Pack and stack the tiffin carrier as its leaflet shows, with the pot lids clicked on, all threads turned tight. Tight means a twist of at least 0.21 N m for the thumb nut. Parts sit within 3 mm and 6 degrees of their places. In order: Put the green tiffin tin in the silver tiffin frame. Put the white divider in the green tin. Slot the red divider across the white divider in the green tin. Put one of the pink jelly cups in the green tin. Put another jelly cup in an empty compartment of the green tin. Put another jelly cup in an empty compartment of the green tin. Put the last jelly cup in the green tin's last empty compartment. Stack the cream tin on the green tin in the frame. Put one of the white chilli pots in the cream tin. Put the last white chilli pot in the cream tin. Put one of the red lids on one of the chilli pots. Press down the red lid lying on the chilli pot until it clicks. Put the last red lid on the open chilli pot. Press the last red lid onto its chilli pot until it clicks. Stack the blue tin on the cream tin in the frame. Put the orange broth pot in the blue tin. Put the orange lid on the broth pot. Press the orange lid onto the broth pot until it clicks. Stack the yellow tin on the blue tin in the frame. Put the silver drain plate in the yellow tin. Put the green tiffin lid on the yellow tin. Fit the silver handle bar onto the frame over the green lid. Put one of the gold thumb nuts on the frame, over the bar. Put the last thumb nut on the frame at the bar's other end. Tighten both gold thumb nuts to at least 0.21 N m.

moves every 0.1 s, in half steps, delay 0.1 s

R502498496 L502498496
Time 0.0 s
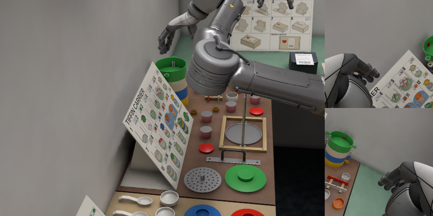C532 R607644649500600500411500546104t509490633i525612635m507613635r489613631e716585615 L510644554500600500589500454104t509510633i525388635m506387635r489387631e523610454

B499497502
B495487508
B491475517
L508496504 B487463524
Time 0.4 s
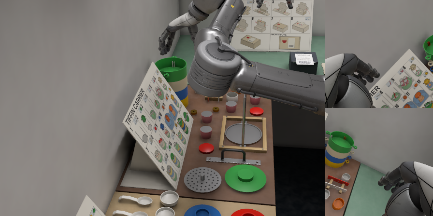C532 R606644650500600500410500543104t509490633i525612635m507613635r489613631e717585620 L511644553501600500590500457104t509510633i525388635m506387635r489387631e528610454

B484454530
B481446535
B480441538
B480440539
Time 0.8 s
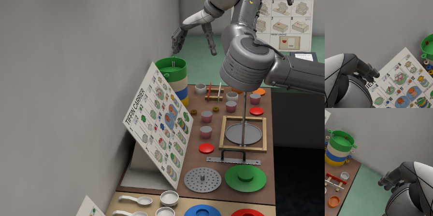C532 R609644660500600500407500536104t509490633i525612635m507613635r489613631e720585635 L522643555500600500593500464104t509510633i525388635m506387635r489387631e543610456

B481441539
B482446536
B484453531
B486462525
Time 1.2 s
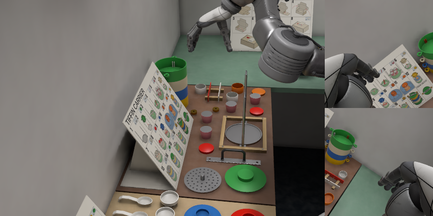C532 R608644673500600499403500524104t509490633i525612635m507613635r489613631e722585665 L535644558500600500597500476104t509510633i525388635m506387635r489387631e571610463

B490474517
B495487509
R499496493
hold
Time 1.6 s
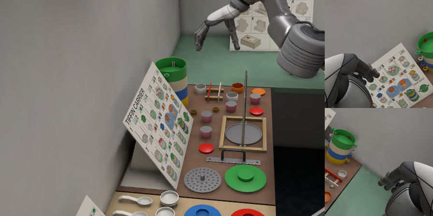C532 R608644676500600500402500521104t509490633i525612635m507613635r489613631e721585672 L539643559500600500598500479104t509510633i525388635m506387635r489387631e578610465

hold
hold
hold
hold
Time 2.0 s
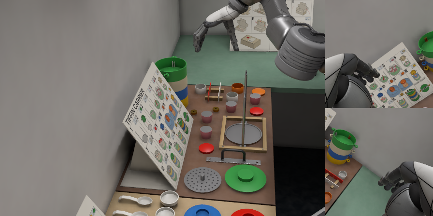C532 R608644676500600500402500521104t509490633i525612635m507613635r489613631e722585672 L539643559500600500598500479104t509510633i525388635m506387635r489387631e578610465

hold
hold
L502498496
R502500499
